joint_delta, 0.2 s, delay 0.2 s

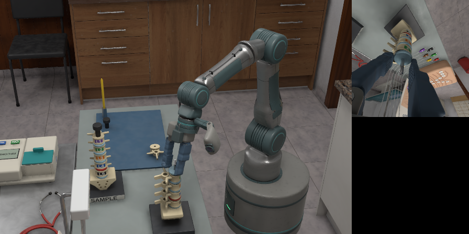R joints -37 2 101 7 55 -3, 432 331 1085, 23 30 -93, -60 79 10, 40. Torso joints 34. Base. Camera 614 1538 2044, -12 -84 -53, -99 14 0

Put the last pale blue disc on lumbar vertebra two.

R499501505500494501513 B500500500
